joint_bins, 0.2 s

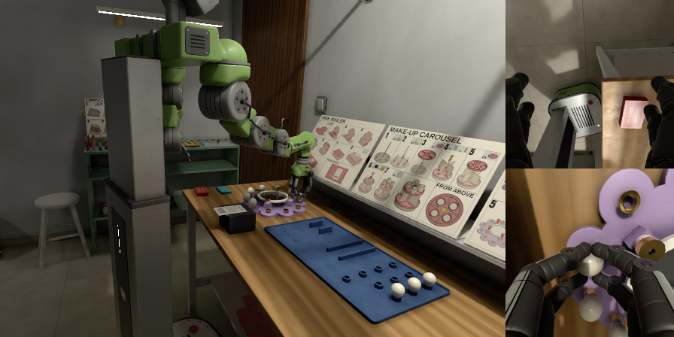R joints -20 54 5 30 145 109 1, 647 11 58, 0 0 -100, -96 26 0, 0, tips 20 -5 145, 18 9 147, -18 10 146, -18 -10 147. L joints 63 -16 80 52 111 158 -149, 268 564 151, 0 0 -100, 95 -31 0, 126, tips 18 74 147, 18 -74 147, -18 -74 147, -18 74 147. Torso joints 695. Base. Camera -416 -949 539, 61 76 -25, 79 -62 4

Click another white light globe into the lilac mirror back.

128 122 136 133 124 137 124 0 128 128 128 128 128 128 128 128 128 128 128 128 129 127 129 128 128 128 127 255 128 128 128 128 128 128 128 128 128 128 128 128 128 128 128 128
